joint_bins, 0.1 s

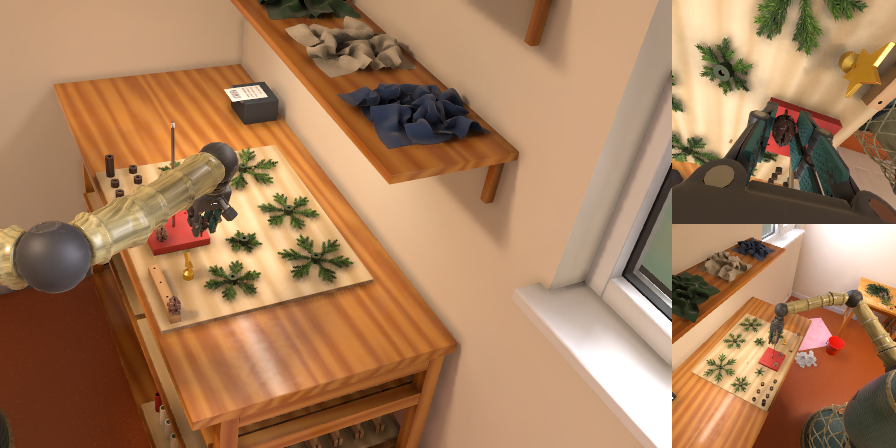R joints 109 26 70 88 -55 -69 -57, 793 28 920, -11 32 -94, -95 -32 1, 28. Torso joints 514. Camera 700 -1456 2084, 21 77 -61, 98 -18 12

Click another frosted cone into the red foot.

127 125 128 128 128 129 130 1 128
